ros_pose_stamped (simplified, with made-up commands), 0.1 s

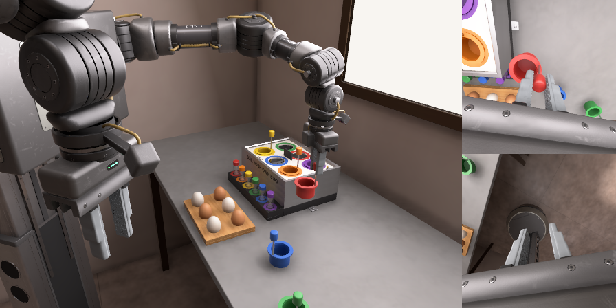R 420 -300 1186, 0 0 -100, -9 -100 0, 33. L 636 302 1009, 1 0 -100, 55 -84 0, 19. Base. Camera 668 -573 1459, -28 86 -43, 95 30 -2
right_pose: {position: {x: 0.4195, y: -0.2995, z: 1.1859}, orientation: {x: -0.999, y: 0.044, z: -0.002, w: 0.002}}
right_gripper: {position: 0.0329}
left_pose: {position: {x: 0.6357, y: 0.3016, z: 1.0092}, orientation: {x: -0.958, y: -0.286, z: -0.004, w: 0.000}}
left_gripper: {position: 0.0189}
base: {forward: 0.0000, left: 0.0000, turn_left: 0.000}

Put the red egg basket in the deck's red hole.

right_pose: {position: {x: 0.4196, y: -0.2997, z: 1.1861}, orientation: {x: -0.999, y: 0.044, z: -0.002, w: 0.002}}
left_pose: {position: {x: 0.6290, y: 0.3370, z: 1.0550}, orientation: {x: -0.933, y: -0.361, z: 0.000, w: 0.001}}
left_gripper: {position: 0.0134}
